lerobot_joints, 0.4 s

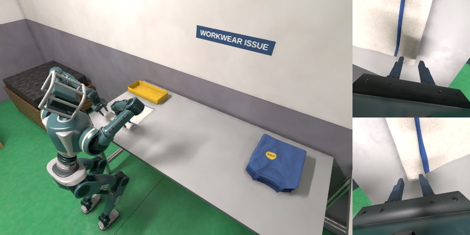R joints 132 27 -126 128 97 -58 2, 373 -102 865, 26 -1 -97, 97 -1 26, 40. L joints 130 41 -126 135 91 -64 -2, 366 150 864, 27 0 -96, -96 0 -27, 40. Torso joints 258. Base. Camera -340 -1067 1923, 62 43 -66, 58 -82 0
{"right_j1.pos": 132.4, "right_j2.pos": 26.8, "right_j3.pos": -126.2, "right_j4.pos": 128.4, "right_j5.pos": 97.1, "right_j6.pos": -58.4, "right_j7.pos": 2.3, "right_grip.pos": 37, "left_j1.pos": 130.4, "left_j2.pos": 40.8, "left_j3.pos": -125.7, "left_j4.pos": 134.5, "left_j5.pos": 90.6, "left_j6.pos": -63.6, "left_j7.pos": -2.1, "left_grip.pos": 36, "t1.pos": 258.0, "forward.pos": 0.0, "left.pos": 0.0, "turn_left.pos": 0.0}

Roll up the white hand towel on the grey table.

{"right_j1.pos": 132.0, "right_j2.pos": 26.3, "right_j3.pos": -126.6, "right_j4.pos": 128.5, "right_j5.pos": 95.8, "right_j6.pos": -58.1, "right_j7.pos": 3.5, "right_grip.pos": 37, "left_j1.pos": 129.8, "left_j2.pos": 40.7, "left_j3.pos": -126.0, "left_j4.pos": 134.8, "left_j5.pos": 89.1, "left_j6.pos": -63.4, "left_j7.pos": -1.1, "left_grip.pos": 36, "t1.pos": 257.9, "forward.pos": 0.0, "left.pos": 0.1, "turn_left.pos": 0.0}
